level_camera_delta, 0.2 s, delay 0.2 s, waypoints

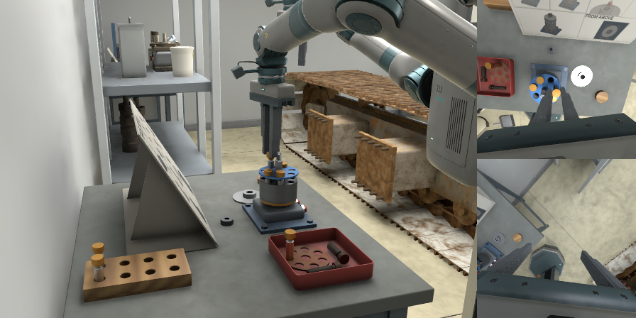R 175 137 1503, 0 100 0, 60 0 80, 128. L 77 304 1045, 0 100 0, -48 1 88, 21. Base. Camera 470, 0 30 95, 100 1 0

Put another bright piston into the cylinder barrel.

R500500500501500500500 L501526500500500500491
